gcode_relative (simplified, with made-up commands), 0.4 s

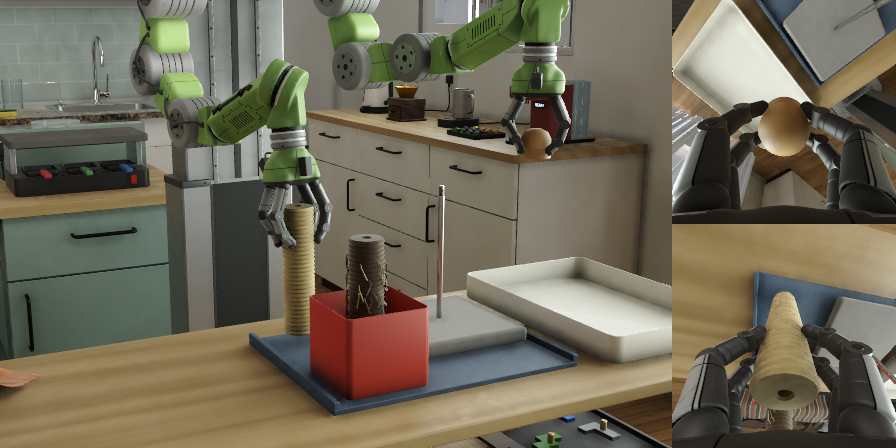R 500 -146 195, 14 2 -99, -13 99 0, 37, tips 18 -26 146, 18 27 146, -18 27 146, -18 -26 147. L 590 293 327, 0 0 -100, -71 -70 0, 33, tips 19 24 145, 18 -24 145, -18 -25 145, -18 25 146. Base. Camera 1865 -860 556, -85 49 -22, 50 87 -1

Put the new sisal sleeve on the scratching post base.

T1 G91 G1 X25.3 Y31.7 Z71.7 A0.0 B0.0 C3.0 S22.3
T2 G91 G1 X0.0 Y0.0 Z0.0 A0.0 B0.0 C0.0 S17.9
